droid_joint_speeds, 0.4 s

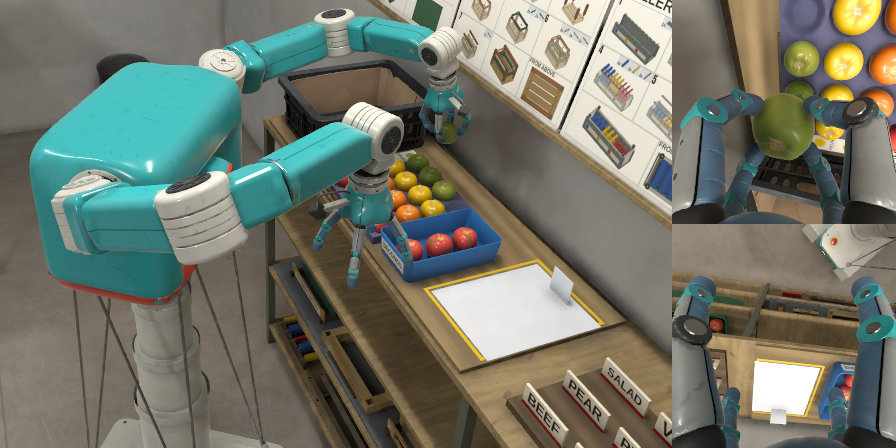R joints 111 57 -84 96 -64 92 151, 450 -177 285, 0 0 -100, 0 100 0, 126, tips 0 -73 123, 72 0 123, 0 72 123, -72 0 123. L joints 75 74 -58 91 -100 99 -67, 518 434 205, 15 22 -96, -13 -96 -24, 48, tips 0 30 123, 31 0 123, 0 -31 122, -30 0 123. Torso joints 454. Base. Camera 606 -1138 1011, -17 80 -57, 97 23 4

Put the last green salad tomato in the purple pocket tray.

[0.00, 0.00, 0.00, 0.00, 0.00, 0.00, 0.00, 0.00, 0.000, 0.000, 0.000, 0.000, 0.000, 0.000, 0.000, 0.000, 0.000, 0.000, 0.000, 0.000, -0.09, -0.45, -0.14, -0.28, -0.23, -0.23, 0.15, 0.74, 0.000, 0.000, 0.000, 0.000, 0.000, 0.000, -0.003, 0.000, 0.000, 0.000, 0.000, 0.000, 0.000, 0.000, 0.000, 0.000]
